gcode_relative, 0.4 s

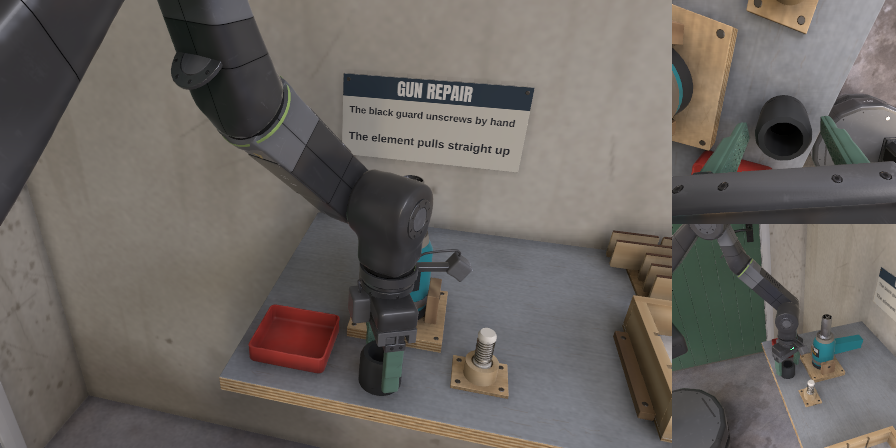R 421 -454 38, 0 0 -100, -100 -6 0, 76. Camera -99 -324 539, 87 -11 -49, -12 -99 1

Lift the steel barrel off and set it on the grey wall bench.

G91 G1 X14.3 Y15.3 Z82.6 A-8.3 B-0.3 C0.1 S56.2
